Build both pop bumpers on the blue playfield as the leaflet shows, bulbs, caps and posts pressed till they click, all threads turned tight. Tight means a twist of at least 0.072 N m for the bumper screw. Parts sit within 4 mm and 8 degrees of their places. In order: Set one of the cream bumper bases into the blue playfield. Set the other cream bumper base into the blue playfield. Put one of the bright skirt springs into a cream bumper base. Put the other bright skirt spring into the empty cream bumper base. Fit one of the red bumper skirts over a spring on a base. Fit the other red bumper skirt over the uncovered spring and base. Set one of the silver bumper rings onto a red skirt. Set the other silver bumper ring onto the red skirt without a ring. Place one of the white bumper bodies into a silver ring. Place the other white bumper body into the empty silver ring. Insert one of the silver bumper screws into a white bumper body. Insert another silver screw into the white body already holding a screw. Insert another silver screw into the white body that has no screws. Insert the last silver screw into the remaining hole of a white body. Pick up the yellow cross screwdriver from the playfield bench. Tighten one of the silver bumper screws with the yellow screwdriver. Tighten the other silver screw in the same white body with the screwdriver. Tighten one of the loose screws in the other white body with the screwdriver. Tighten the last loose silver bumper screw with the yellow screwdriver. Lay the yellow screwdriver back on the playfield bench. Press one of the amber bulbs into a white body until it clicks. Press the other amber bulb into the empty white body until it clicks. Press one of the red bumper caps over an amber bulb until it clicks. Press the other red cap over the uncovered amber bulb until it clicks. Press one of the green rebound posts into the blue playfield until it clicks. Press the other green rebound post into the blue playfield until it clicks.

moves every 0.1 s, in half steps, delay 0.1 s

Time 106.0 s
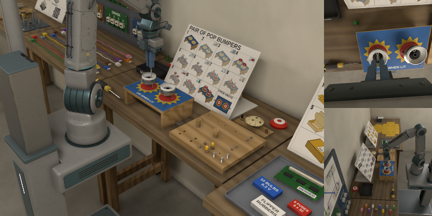C532 R490668603501600500566499425008e441568541

hold
R500502500
R500506500
R500508500
R499510502498500499500
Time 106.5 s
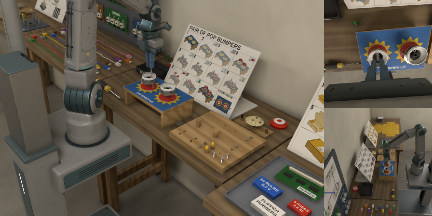C532 R490669603501600500566499425008e441568542

R499510502
R499512502
R500512500
R500510500
